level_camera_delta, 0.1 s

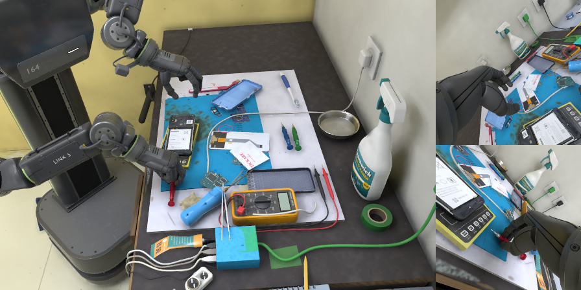R -144 691 601, 15 98 -10, 99 -15 -5, 7, tips 12 29 104, 20 48 106, 5 50 106, -8 36 47, -18 35 43. L -104 529 731, 21 98 -1, -98 21 5, 36, tips 12 -15 104, 20 -64 105, 5 -64 105, -9 -34 55, -18 -33 50. Camera 707, -3 69 72, 100 5 0

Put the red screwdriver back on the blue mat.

R501504499500500500493t502517494i498489496m500491495r500499500l501499501 L501500499500500500501t500500500i500500500m500500500r500500500l500500500
